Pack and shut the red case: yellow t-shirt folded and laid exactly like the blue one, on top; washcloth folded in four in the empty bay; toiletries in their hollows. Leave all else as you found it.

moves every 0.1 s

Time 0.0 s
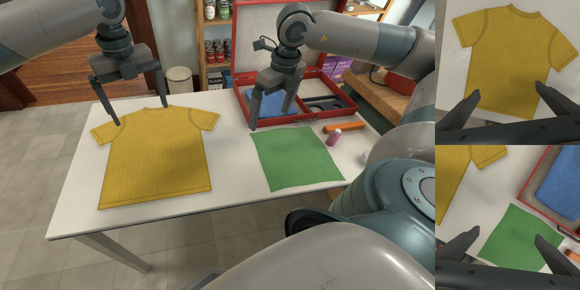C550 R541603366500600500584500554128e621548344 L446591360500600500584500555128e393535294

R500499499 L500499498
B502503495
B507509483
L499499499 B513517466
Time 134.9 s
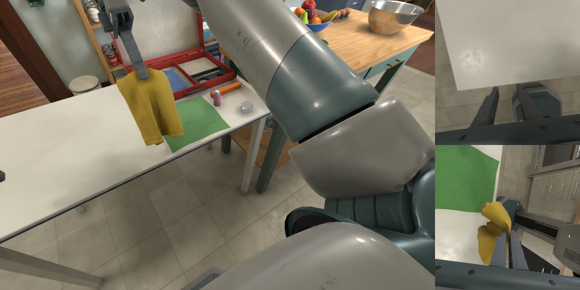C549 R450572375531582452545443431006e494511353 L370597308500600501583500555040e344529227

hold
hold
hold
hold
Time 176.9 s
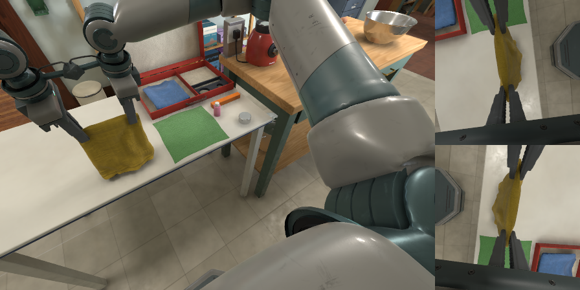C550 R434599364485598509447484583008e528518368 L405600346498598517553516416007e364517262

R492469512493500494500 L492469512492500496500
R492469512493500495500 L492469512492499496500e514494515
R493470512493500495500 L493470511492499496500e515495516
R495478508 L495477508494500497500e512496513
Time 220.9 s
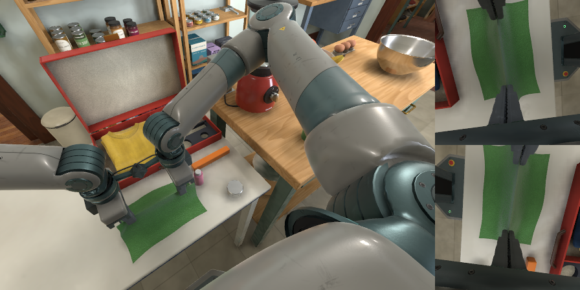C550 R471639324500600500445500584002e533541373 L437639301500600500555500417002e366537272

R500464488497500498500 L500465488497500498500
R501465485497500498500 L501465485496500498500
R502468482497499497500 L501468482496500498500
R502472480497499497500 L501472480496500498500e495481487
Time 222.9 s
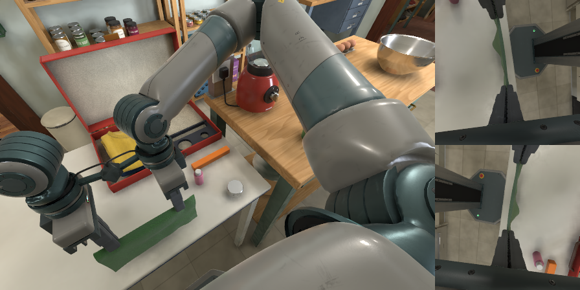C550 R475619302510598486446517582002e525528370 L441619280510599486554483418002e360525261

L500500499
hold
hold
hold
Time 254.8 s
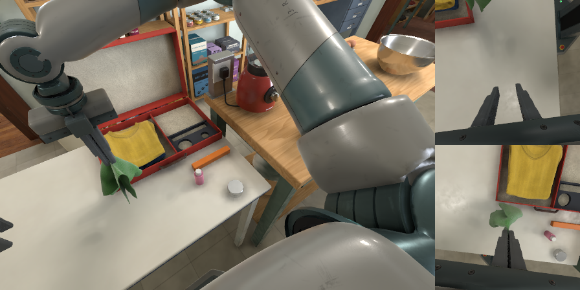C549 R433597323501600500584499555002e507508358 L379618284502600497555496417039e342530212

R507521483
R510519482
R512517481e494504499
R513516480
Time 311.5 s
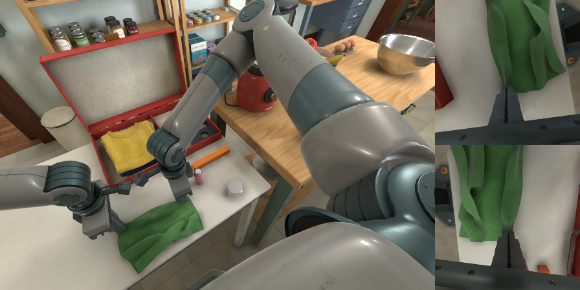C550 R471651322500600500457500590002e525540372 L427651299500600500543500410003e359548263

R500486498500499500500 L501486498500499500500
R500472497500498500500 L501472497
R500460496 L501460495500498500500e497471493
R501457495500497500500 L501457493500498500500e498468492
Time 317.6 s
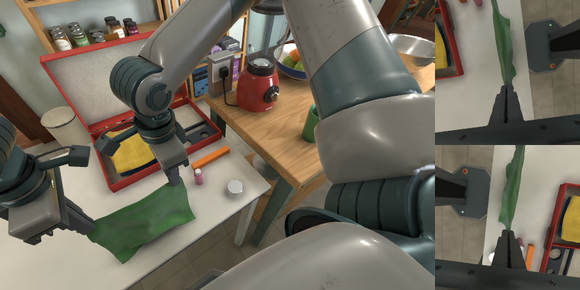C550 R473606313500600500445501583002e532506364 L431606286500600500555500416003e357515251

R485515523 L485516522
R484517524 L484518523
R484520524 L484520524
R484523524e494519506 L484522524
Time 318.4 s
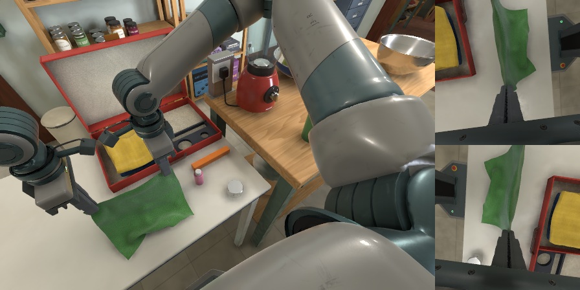C550 R463619329501600500445501583002e529518368 L421619301500600500555500416003e355526254

R484532524503500502500 L484531524503500502500
R486532521503500503500 L486532521503500502500
R489531517504500503500 L489531517504500503500e501518508
R492528512504500503500e491517502 L492528511505500503500
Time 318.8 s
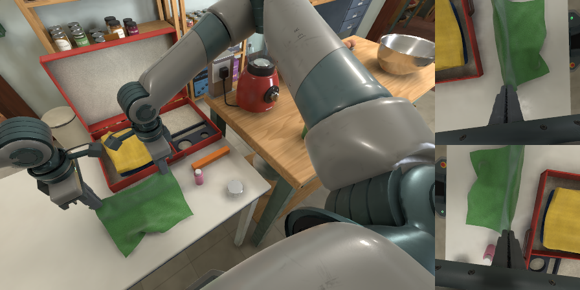C550 R457631337498600503445497583002e526525369 L415631309498600502555503417003e356533256

R496519506504500503500e493512501 L496519506
R498509503e495506500
R500503500
hold
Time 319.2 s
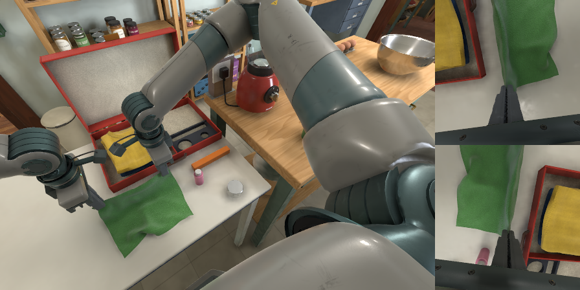C550 R456636339496600506445493583002e525528370 L414636311496600506555507417003e356536257

L500500500
hold
hold
L501499499
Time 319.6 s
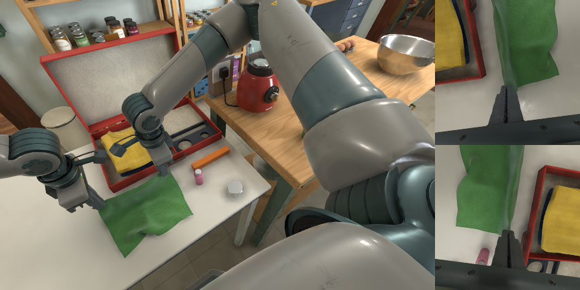C550 R456636339496600506445493583002e524528370 L414636311496600506555507417003e356536257

L502499498501500501500
R504500495502500501500 L504499495503500502500
R507500491505500503500 L507500491505500503500
R510501486507500505500 L510501487507500504500
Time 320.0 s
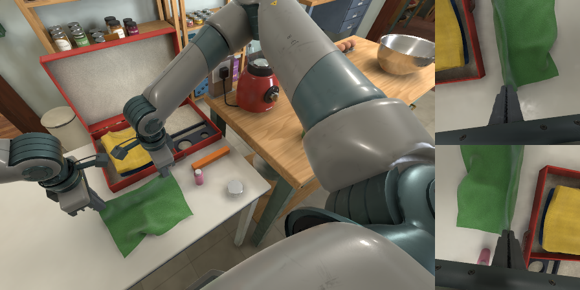C550 R457636337494599509445489583002e524528370 L415636309494599509555511417003e356536257

R512502483508500505500 L512503484508500505500
R514505481508500505500 L514506481508500506500
R515509480509499505500 L515508479508500506500
R516512478509499506500 L516512477508500506500
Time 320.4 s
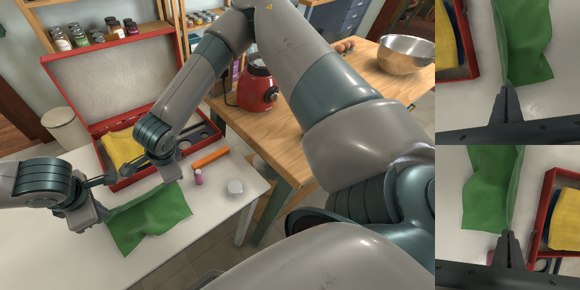C550 R461638332489598518446479581002e523529370 L419638304488598518553521418002e356538259

R517515476509500506500 L517515476509500506500
R517520475508500506500 L518520476508500505500
R516525475506500505500e479535498 L518525476507500504500
R515527477506500504500 L516526478506500504500
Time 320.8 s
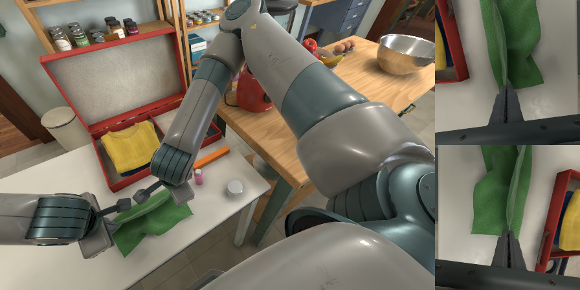C549 R466644325483595526447470579002e517538370 L424644297483595525552530420002e359547264

R512524481505500504511 L513524481506500503511
R508516487 L509516487
R505507492502500502510 L505508492502500501510
R504501495500500500500 L504501494
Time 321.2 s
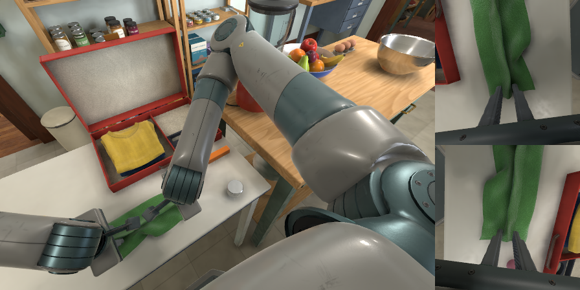C550 R469650320480593530448464578023e512547369 L427650293481593530551536422024e361556267

R505498494499500499500 L504498494498500499500e501496501
R506497492497500497500 L506497493497500498500e501494501
R507498490495500497500 L507497491495500497500e500492500
R508499487494500496500 L509499487494500496500
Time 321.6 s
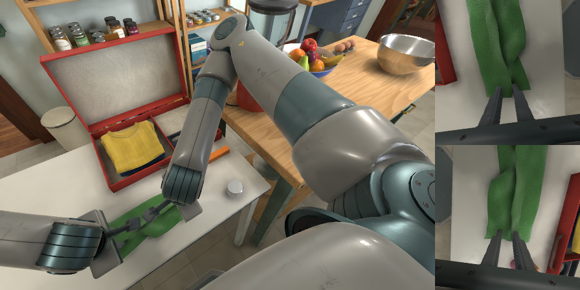C550 R470649318482594527448467579023e512547369 L428649291482595527552533421024e362555267

R510500485493500496500 L510500485493500496500
R511500483492500495500 L511500483493500495500
R512500482492500494500 L512500482492500495500
R513500482491500494500 L512500482491500494500
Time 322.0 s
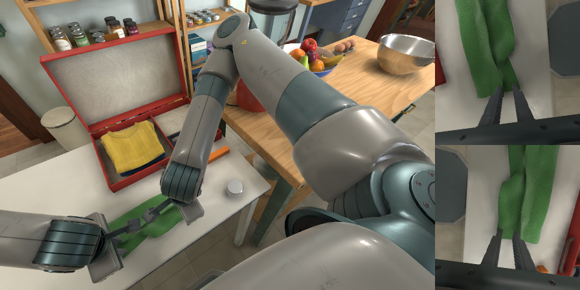C550 R474650313488598518446478581023e513546369 L432650285488597519553523418024e361555267

R511499483491500494503 L511499483491500494503
R509491487492500495500 L509491487492500494500
R506482491493500495503 L506482491493500495503
R505471494494500496500 L504472494494500496500
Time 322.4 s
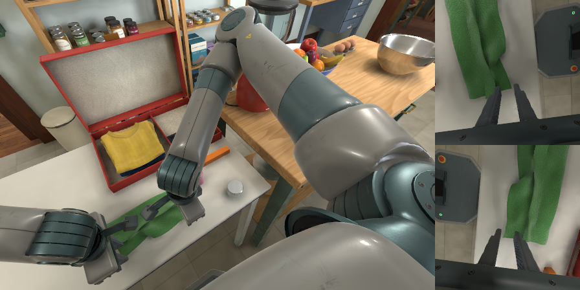C550 R476648309493599511445487583030e515543369 L434648282493599511554513417030e360552265

R504465496495500496505e513462501 L502465496495500496505
R501464501495500497500e516461499 L499464499495500497500
R499466506496500497505e518462499 L495465503496500498505
R495469513497500498500e522466500 L490469509497500498500
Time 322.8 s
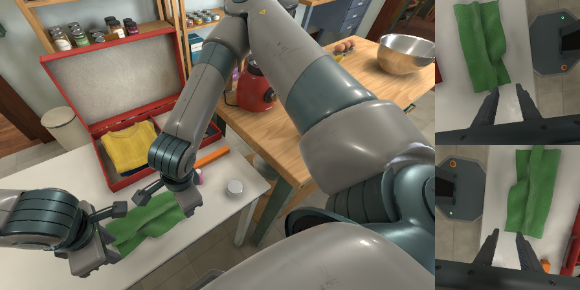C549 R476636310497600505445494583040e519532369 L433636282497600505555506416040e358541262

R494472518497500498500e523471499 L486472513497500498500
R495481515e518480500 L489481511
R497489509 L493489506
hold
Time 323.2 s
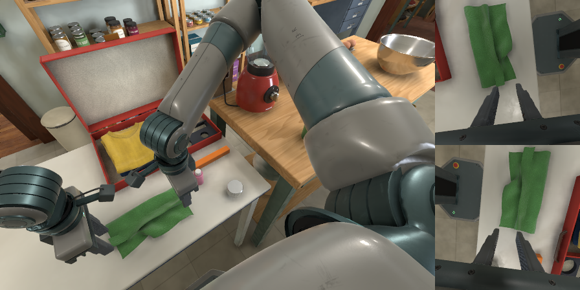C550 R475630314498600503445497583040e525524369 L430630285498600503555503416040e356534257

hold
hold
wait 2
R487506510500500500490 L496506515500500500490
R475513520499500500480 L491513531499500500480e503507507
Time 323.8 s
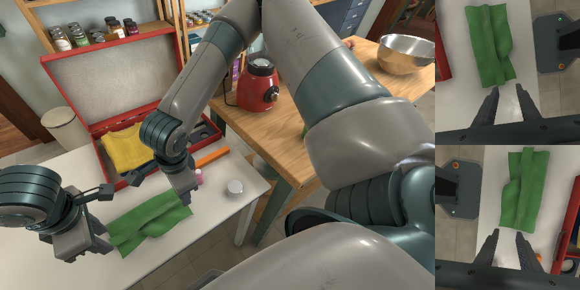C549 R474630315498600503445497583029e525524369 L429630286498600503555503416032e356534257

R466520526499500499500 L488519541498499499500e505511510
R466522527498500499490 L488522542498500499490e506513512
R472523522 L490523535499500499500
R478523517499500499500 L493524526499500499500
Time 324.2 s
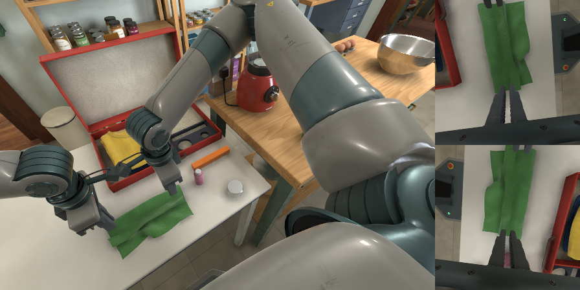C550 R464637323500600501445499583009e522529369 L426637298499600500555501416009e358538260

R486525511499500499500 L495525518
R490527507 L497527512499500499500
R494528504498500499500 L498527507499500499500
R496526502498500500503 L499525504499500499503
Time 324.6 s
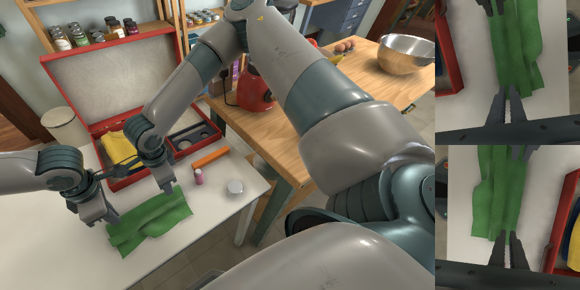C550 R460645326501600499445501583009e519536370 L425645303500600499555499416009e358544263

R498522501499500500503 L500522502499500499503
R500518500500500500495 L501518501500500499496
R501513500500500500500e495509499 L501514500
R501509499500500500505 L501509498500500500511
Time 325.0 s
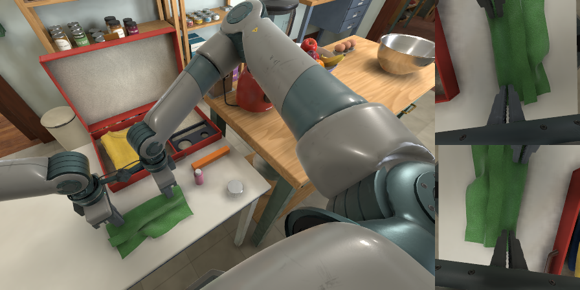C550 R459652327502600498445503583005e518541370 L424652304502600498555497416006e359549263

R504505495 L503505494
R506502491500500500512 L506502491500500500522
R508500489 L508500489
R507501489500500500511 L507500489500500500512
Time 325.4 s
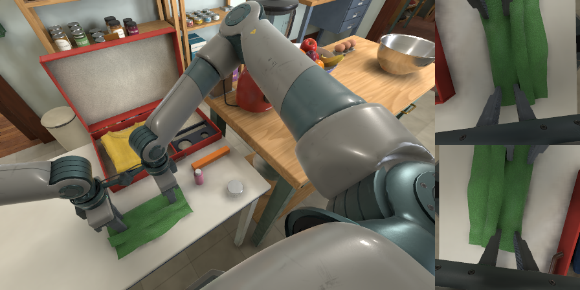C550 R460653325502600498445502583028e517541370 L426653302502600498555497416028e359550264

R507500490 L507500490e500499501
R506500490500500500512 L506500491500500500512
R506500491 L506500491
R506500491500500500512 L506500491500500500513
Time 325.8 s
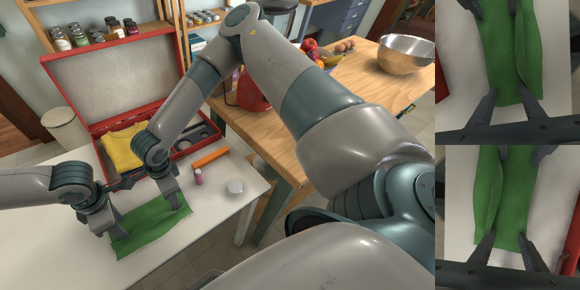C550 R462653323501600498445502583052e517542370 L427653300501600498555498416051e359550264

R506500491 L506500491
R506500491499500500512 L506500491500500500512
R506500491 L507500491
R507500491499500500512 L506500491499500500512
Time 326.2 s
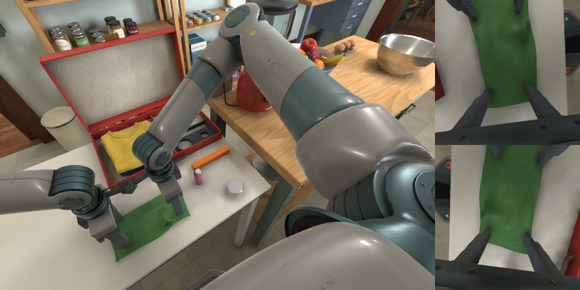C549 R463653320501600498445502583075e517542370 L429653297501600499555498417077e359550264

R507500491 L506500491
R507500491500500499512 L506500491499500500511
R506500491 L507500491
R506500492500500499512 L506500492500500499512
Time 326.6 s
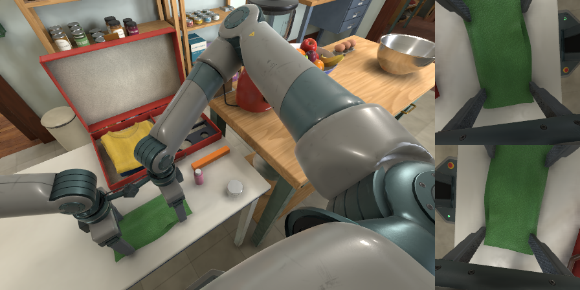C550 R465653318501600498445502583100e516543370 L430653295501600498555498417100e359551265

R504500493 L505500493
hold
hold
R501499498499500500496 L501499498499500500496
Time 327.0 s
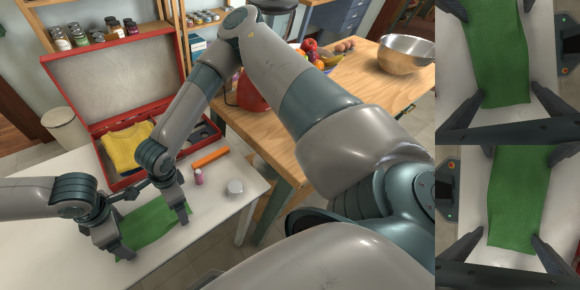C550 R466653316501600499445502583112e516543370 L432653293501600499555498417112e359551264

R502495499 L500495499500500500500
R503489500500500501496 L499489498500500501495
R504478501501500501500 L498478498501500501500
R505466502502500501496e508471499 L497466496501500501496
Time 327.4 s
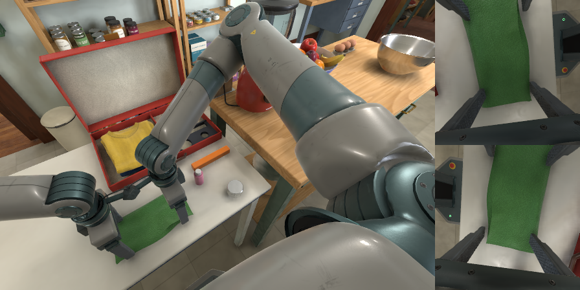C550 R467650316501600498445502583104e518541370 L431650293501600499555498417104e359549264

R506454503e515461500 L495454495
R507448504e518457498 L494448494501500501500
R506459503e515467498 L495459495
L498476497
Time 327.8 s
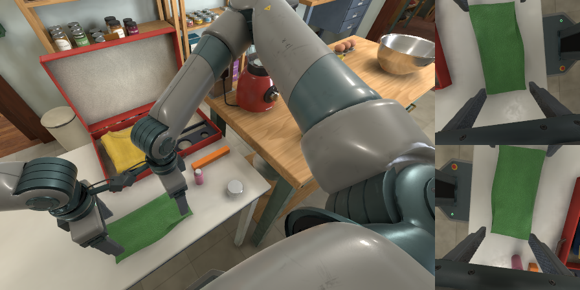C549 R468636317500600500445500583100e522529370 L429636292500600500555500417100e357538260

R502490500500500500500
hold
hold
hold
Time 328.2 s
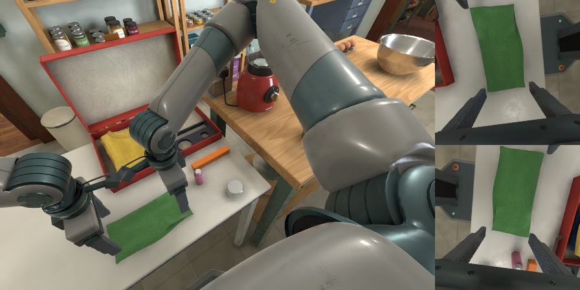C550 R469634318500600500445500583100e523527369 L429634291500600500555500417100e357537259

R498499497500508500497 L492496494
R494500496500516500500 L483493489
R491500495500523500500 L474491485e484491468
R489500494501526500496 L471491483
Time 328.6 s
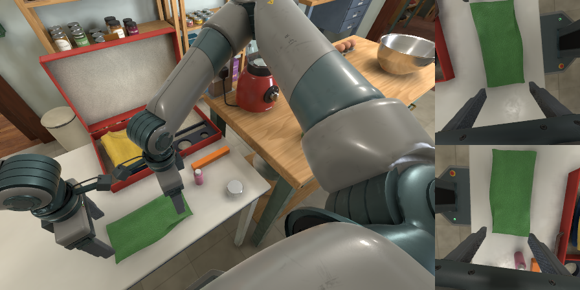C550 R467634317500600500456500590097e521527369 L425632289500600500555500417100e354535254

R489500493501527500500 L471491483
R490500493500527500500 L472491483
R490500493500526500500 L471491483
R490500494500526500495 L471490483
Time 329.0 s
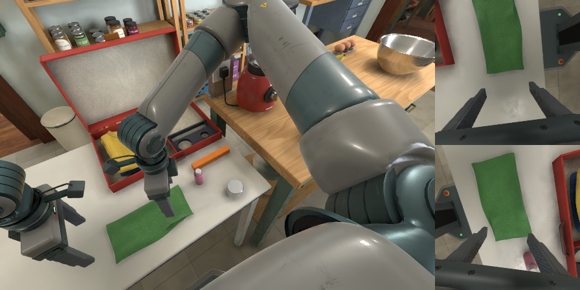C549 R464634315500600500484500599093e518529368 L416629284500600500555500417100e348533242

R489500494500526500500e489503498 L471490482
R489501493500527501500e487503496 L471490482
R488501492500526501500 L471491483
R488502492500526500495 L472491483
